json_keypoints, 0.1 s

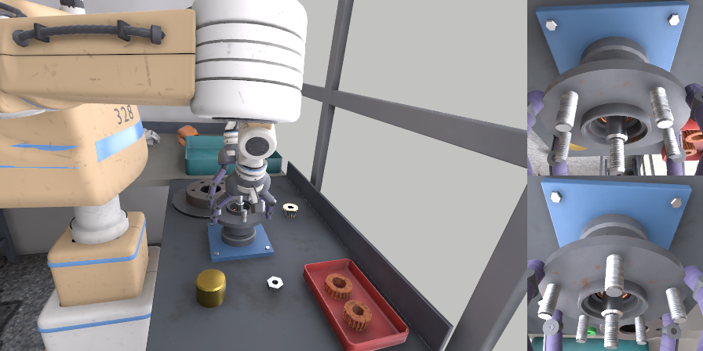R 344 -128 96, 0 38 -93, -100 -1 0, 113, tips 0 -65 147, 0 64 147. L 344 -53 95, 1 -38 -93, 100 1 0, 114, tips 0 65 147, 0 -66 147. Base. Camera 237 -662 427, 25 89 -38, 97 -24 8
{"right": {"points": [344.1, -173.5, 207.2, 410.2, -127.5, 96.3, 277.4, -129.1, 95.9], "thumb": [0.0, -65.4, 146.6], "index": [0.0, 64.0, 147.3]}, "left": {"points": [343.0, -7.8, 206.2, 411.4, -52.0, 95.4, 277.0, -53.9, 94.7], "thumb": [0.0, 65.0, 147.4], "index": [0.0, -66.0, 147.2]}, "base": [0.0, 0.0, 0.000]}

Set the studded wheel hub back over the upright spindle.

{"right": {"points": [343.5, -167.2, 206.8, 402.0, -119.3, 96.6, 284.7, -121.2, 96.0], "thumb": [0.0, -36.9, 147.7], "index": [0.0, 21.0, 145.9]}, "left": {"points": [342.7, -15.3, 206.4, 403.3, -61.5, 96.3, 284.4, -63.7, 96.0], "thumb": [0.0, 37.2, 149.3], "index": [0.0, -22.3, 146.8]}, "base": [0.0, 0.1, 0.000]}
